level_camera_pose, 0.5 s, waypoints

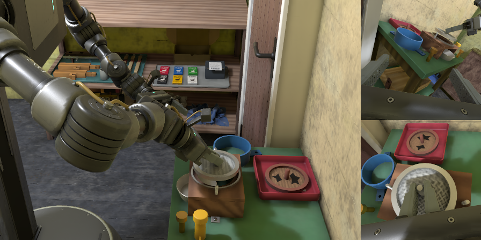R 92 677 910, 69 68 25, 35 0 -94, 12. L -30 732 1224, 63 9 -77, -74 -22 -64, 110. Camera 793, 0 52 85, 100 0 0
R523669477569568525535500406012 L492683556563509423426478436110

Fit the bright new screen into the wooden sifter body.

R523673477569568525535500406000
